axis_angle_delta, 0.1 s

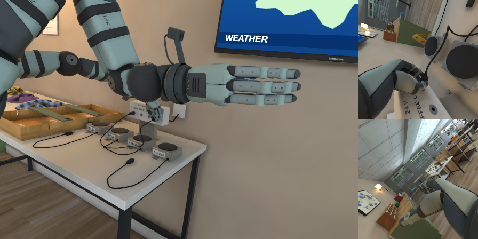R 390 -475 1200, 77 -63 13, -63 -77 0, 81, tips 13 -10 103, 18 89 104, 3 90 105, -11 90 102. L 720 142 954, 37 7 -93, -17 99 0, 9, tips 15 -28 104, 20 -51 105, 5 -49 105, -8 -37 47. Base. Camera 91 -586 1192, 72 65 -23, 69 -72 13

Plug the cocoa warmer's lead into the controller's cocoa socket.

right position: 0.1 0.0 0.0
left position: 0.4 0.4 -0.2; rotation: -0.28 -0.59 -0.76 0.7; gripper: 0.0; thumb: -0.2 -2.4 -1.0; index: -0.2 1.3 -0.5; middle: -0.1 1.1 -0.5; ring: 0.0 0.0 0.0
base: 0.0 0.0 0.0
